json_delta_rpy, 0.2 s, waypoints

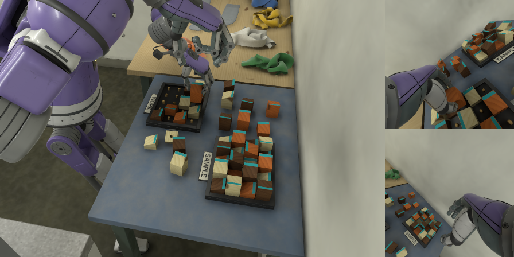R 335 -300 410, 1 0 -100, 100 0 1, 51, tips 15 14 124, 24 80 126, 6 80 125, -10 40 66. L 349 12 96, 0 0 -100, -97 24 0, 33, tips 15 -22 124, 23 -71 126, 6 -71 125, -10 -44 56. Base. Camera 298 -804 730, 3 70 -71, 100 -5 -1

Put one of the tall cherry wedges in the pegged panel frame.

{"right": {"position": {"x": 0.1, "y": -0.1, "z": -0.1}, "index": {"index_x": 0.0, "index_y": 0.4, "index_z": 0.0}, "ring": {"ring_x": -0.1, "ring_y": 0.0, "ring_z": -0.7}}, "left": {"position": {"x": -0.1, "y": -0.2, "z": 0.2}, "rotation": {"roll": 0.0, "pitch": 0.0, "yaw": -0.1}, "grip": 0.18, "thumb": {"thumb_x": 1.0, "thumb_y": -21.0, "thumb_z": -5.0}, "index": {"index_x": -0.9, "index_y": 9.2, "index_z": -2.1}, "middle": {"middle_x": -0.3, "middle_y": 9.1, "middle_z": -3.0}, "ring": {"ring_x": 0.0, "ring_y": -0.1, "ring_z": 0.0}}, "base": {"forward": -0.2, "left": -0.1, "turn_left": 0.0}}
